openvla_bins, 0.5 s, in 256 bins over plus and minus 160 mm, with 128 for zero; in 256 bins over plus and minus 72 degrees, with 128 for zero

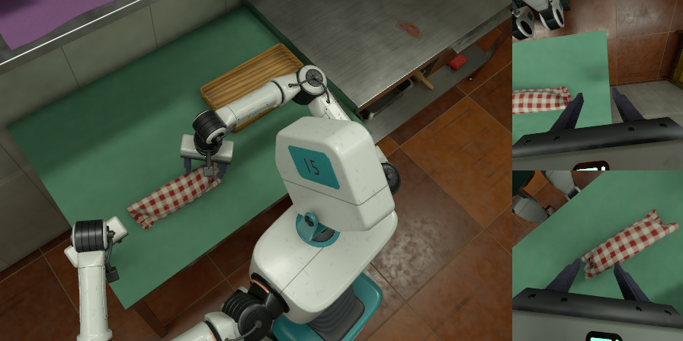R -145 3 1273, -14 40 91, -99 -14 -9, 81. L -383 195 1130, -22 25 94, -77 55 -33, 70. Base. Camera 1235, 7 -45 -89

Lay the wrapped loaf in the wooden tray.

75 136 116 108 153 182 207 120 135 115 128 129 132 139 128 128 128
